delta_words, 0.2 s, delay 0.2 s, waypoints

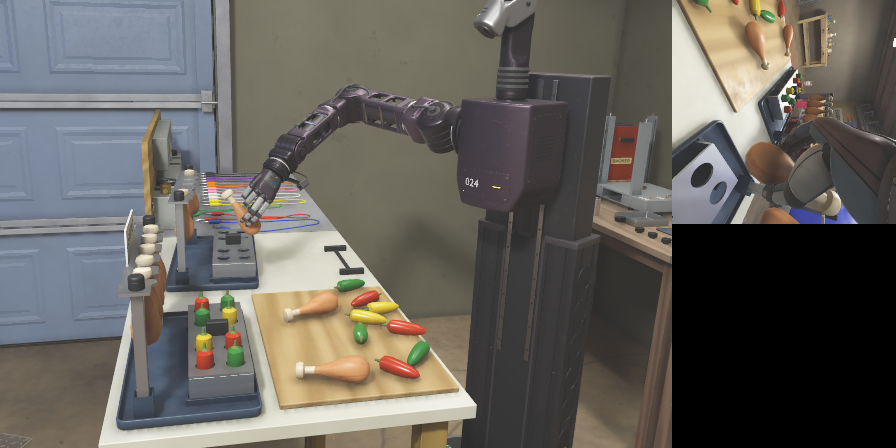R -194 381 1423, -65 76 -8, 12 0 -99, 35, tips 13 14 104, 20 63 105, 5 61 105, -9 36 47, -18 35 43. Base. Camera 535, 1 27 96, 100 -2 0

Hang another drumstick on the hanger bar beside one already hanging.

R left 30 away 61 tipnear 1 cw 2 tipleft 11 close 14t500511498i499494499m500496499r501499501l501499500 B500500500
